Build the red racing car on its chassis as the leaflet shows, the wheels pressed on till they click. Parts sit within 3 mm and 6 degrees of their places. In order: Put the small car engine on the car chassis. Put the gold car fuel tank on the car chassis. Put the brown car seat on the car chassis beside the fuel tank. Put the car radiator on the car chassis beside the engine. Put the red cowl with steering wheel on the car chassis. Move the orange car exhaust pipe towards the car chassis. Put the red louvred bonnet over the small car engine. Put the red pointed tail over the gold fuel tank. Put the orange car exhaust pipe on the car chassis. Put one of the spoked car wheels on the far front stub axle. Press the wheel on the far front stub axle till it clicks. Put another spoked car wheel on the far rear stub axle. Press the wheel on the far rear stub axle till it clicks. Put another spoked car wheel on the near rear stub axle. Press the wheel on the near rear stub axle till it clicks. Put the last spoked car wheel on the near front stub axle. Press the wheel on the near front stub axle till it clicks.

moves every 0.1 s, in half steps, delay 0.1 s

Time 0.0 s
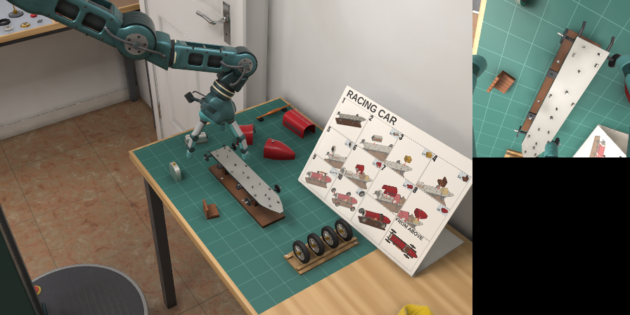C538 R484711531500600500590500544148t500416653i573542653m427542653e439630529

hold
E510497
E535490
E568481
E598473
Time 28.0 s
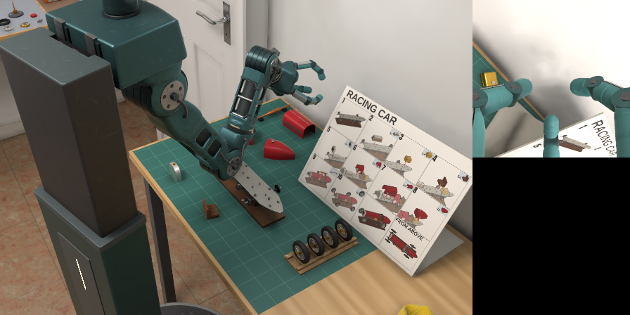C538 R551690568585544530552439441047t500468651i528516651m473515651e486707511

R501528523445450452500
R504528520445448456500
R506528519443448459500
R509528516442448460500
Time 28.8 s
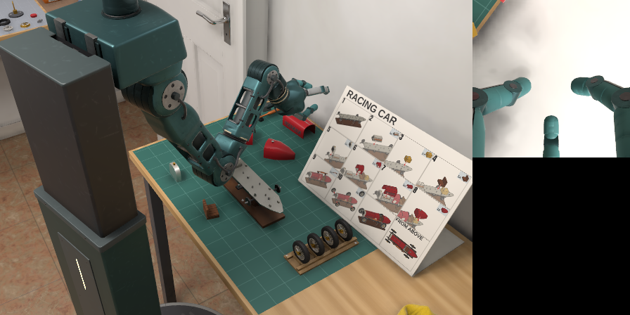C538 R553702576570533564507409540052t500465653i529517653m471517652e482709508

R509522511435448480500
R511522511432448483500
R510522513430448488500
R510520513430448495500
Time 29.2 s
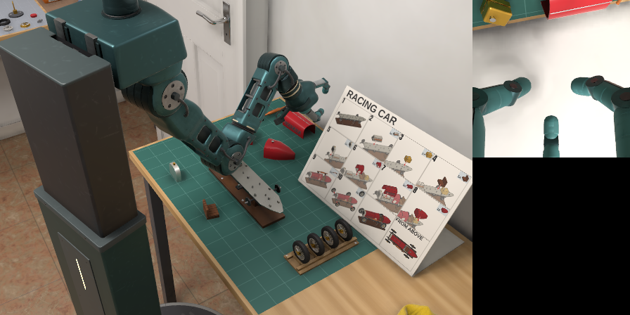C538 R555707579550557565472439574052t500465653i529517653m471517652e487705514

R511520511430450499500
R514522507428450500500
R514524503427450503500
R515524500428452504500
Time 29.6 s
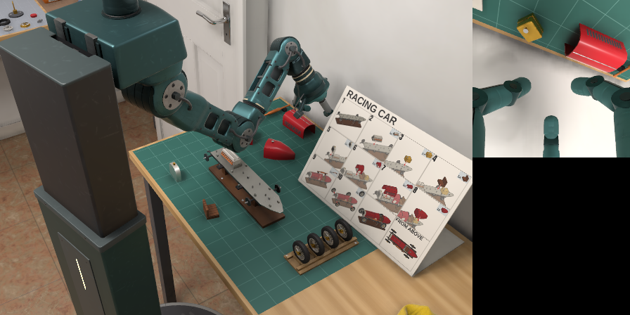C538 R557712580530586542442481579052t500465653i529517653m471517652e494695524

R514524498432454503500
R513522499436456503500
R511518500450466504500
R508512499466476501500
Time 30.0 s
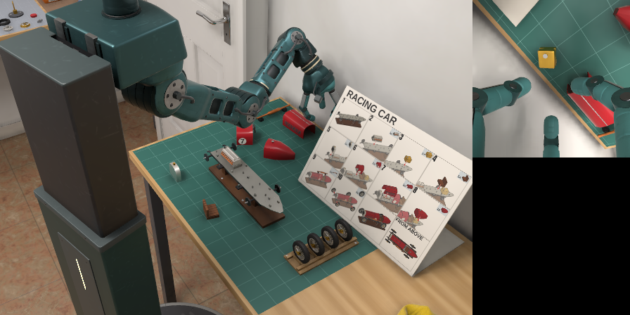C538 R560717579519598504419513557052t500465653i529517653m471517652e497683534

R504508498485488500500
R500502500496496500500
hold
hold
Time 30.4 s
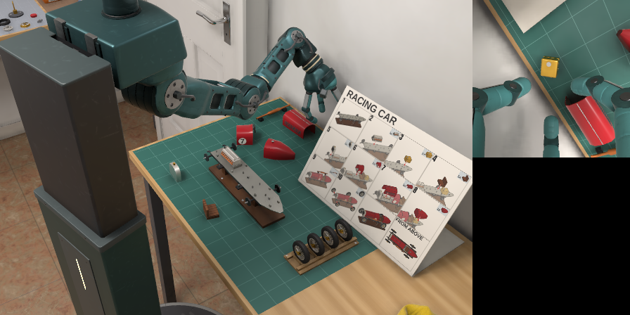C538 R561719578518598494415519549052t500465653i529517653m471517652e498679537

R503512497
R507526495
R510540493
R513550495502500499500
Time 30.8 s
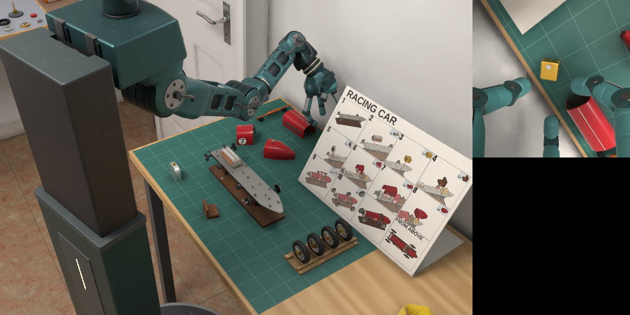C538 R562722578518598495415519549052t500465653i529517653m471517652e498680537

R513558495
R512560497
R510558498
R510550498
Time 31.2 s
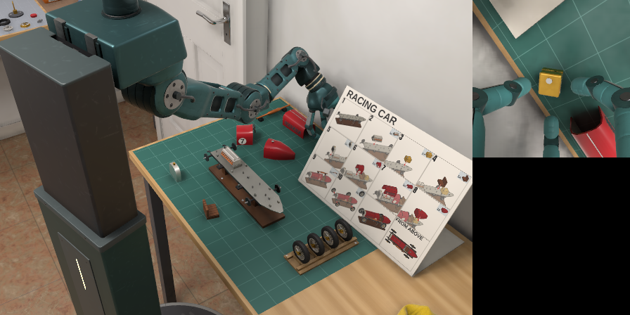C538 R564735577518598495415518549052t500465653i529517653m471517652e499681535

R507538497
R506524498
hold
R500502500
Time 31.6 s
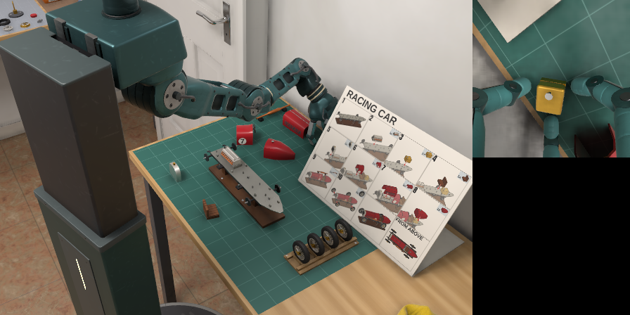C538 R566742576519598495415519549052t500465653i529517652m471517652e500679536

hold
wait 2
R499500503498502501500t500503500i498499500m502499500
Rt500509500i493496500m507496500
R501498502t500513500i490494500m510494500
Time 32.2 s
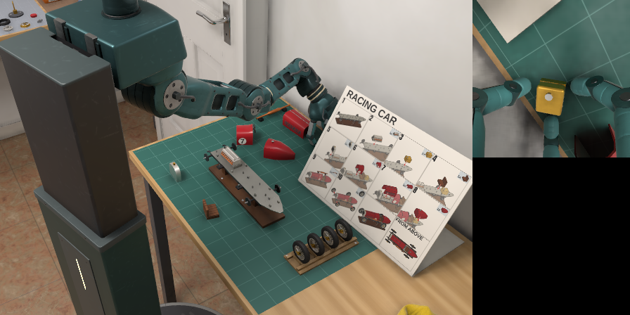C538 R566742576518598495415518549051t500466653i529517652m471517652e501678536

Rt500513500i489494500m510494500
Rt500507500i489494500m510494500
Rt500498499i500500499m511494500
Rt500506498i495497498m502499499
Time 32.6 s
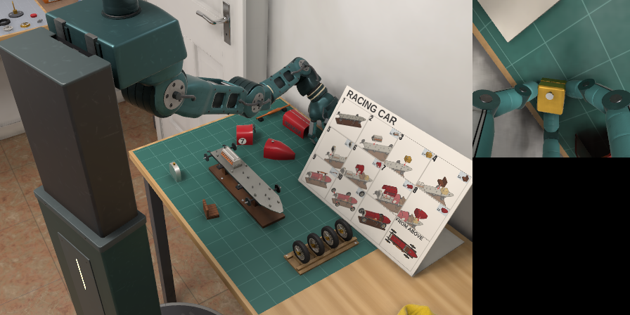C538 R566741576518598494415519550031t500476654i522513654m481511653e501677537

Rt500512495i489493494m506496495
Rt500516494i485491493m507496494
R500496500i485491493
R500492500t500513495i485490493
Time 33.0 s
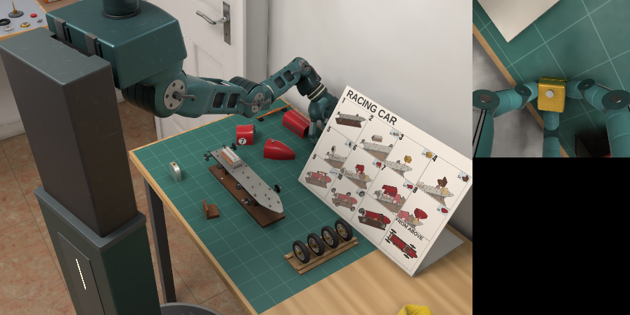C538 R566741576518598494415519550028t500477653i522513653m484509651e501677537

R500488500i485490493m506496497
R500488500i486490493
Ri486490493
R500496500i486490493
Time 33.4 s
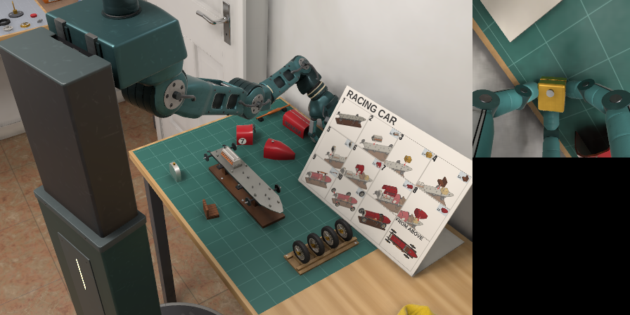C538 R566740576518598494415519550027t500477653i522513653m485509651e501678536

Ri486489493
Ri486489493
R498496501i486489493
R493484505i486489493
R486470508i486488493
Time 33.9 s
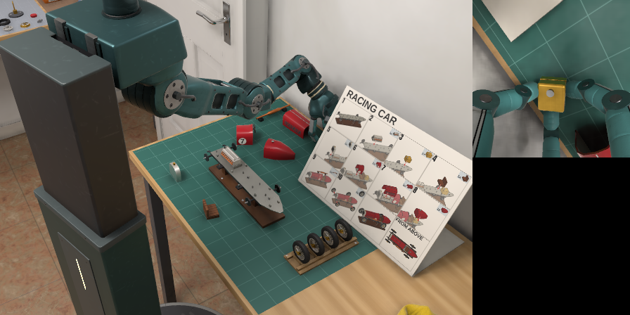C538 R566739576518598494415519550027t500477653i522513653m485509651e500678536

R474452511501498502500t500514495i485488492
R462440507501494502500t501515494i484487491m508495496
R449444491502486504500t501516493i482486490m510494495
R443458472501478508500t501517493i481485490
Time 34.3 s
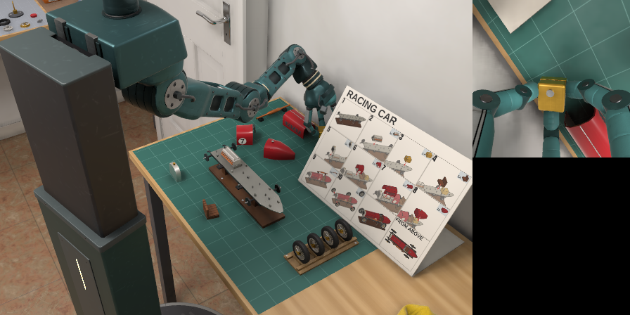C538 R561730578518598496414518548027t500477653i522513653m485509651e497681536

R437472453502470510500t501516493i482485490
R429482439501460508500t501516493i482485490
R421492427500454506500t501516493i483485490
R411498418502446504500t501516493i483485490
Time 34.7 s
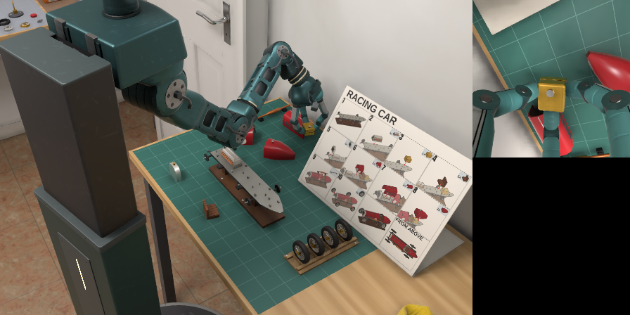C538 R547724570513599500405512529027t500477653i521512653m485509651e489697525

R407502413502442499500t501516493i483485490
R410510416500442494500t501516493i483484490m509495496
R421520425498448490500t501516493i483484490
R444532450499462492500t501516493i483484490
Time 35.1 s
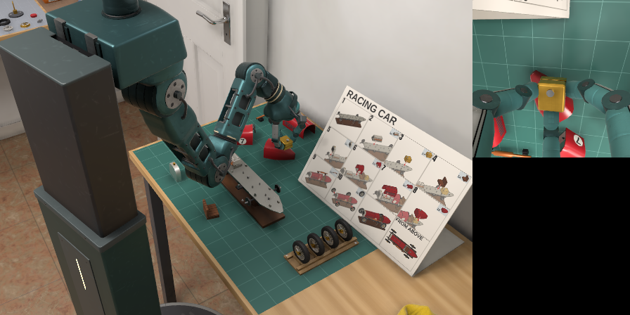C538 R528724552512599506401513489027t500477653i522512653m485509651e475712506

R469542472498478496500t501516493i483484490
R486546488499490498500t501516493i483484490
R496544495t501516493i483484490m508495496
R500534500t501516493i483484490
